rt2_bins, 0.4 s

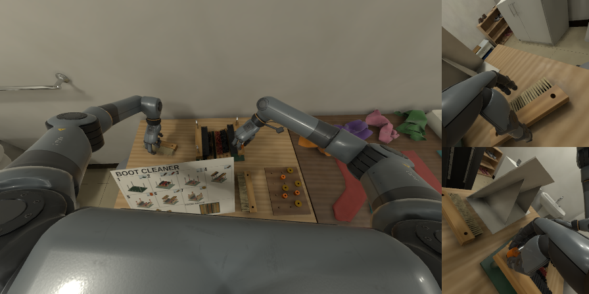R 489 -72 121, -2 6 -100, -51 86 6, 15, tips 16 30 123, 25 63 124, 6 61 124, -14 42 56. L 514 380 48, 10 -3 -99, 97 -21 10, 86, tips 17 5 124, 28 -98 125, 6 -98 125, -13 -40 67. Base. Head 4 60. Camera 117 5 740, 50 3 -87, 7 -100 0

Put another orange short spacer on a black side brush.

0 112 98 175 126 127 108 123 128 114 128 130 142 128 128 143 128 128 127 134 128 128 128 128 128 128 24 128 128 128 128 128 128 128 128 128 128 128 128 128 128 128 128 128
